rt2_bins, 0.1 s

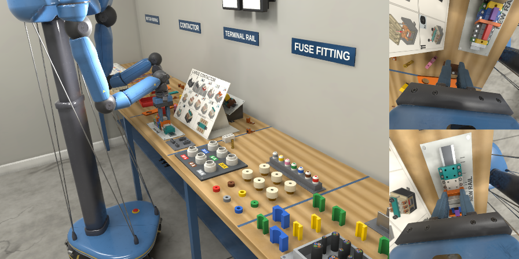R 361 30 932, 0 1 -100, -88 -48 0, 29. L 332 216 990, 8 0 -100, -86 -50 -7, 19. Base. Camera 679 -1817 1623, -8 92 -38, 100 5 -8

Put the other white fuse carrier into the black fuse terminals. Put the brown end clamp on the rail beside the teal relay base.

0 129 128 128 128 130 128 150 128 128 128 128 128 128 255 128 128 128
